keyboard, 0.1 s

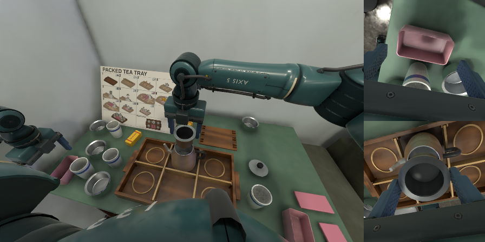R 10 328 293, 0 100 0, 97 0 -23, 75. L -458 435 247, 0 100 0, 9 0 100, 109. Base. Camera 527, 0 69 73, 100 0 0

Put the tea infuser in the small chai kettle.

R> f7 x4
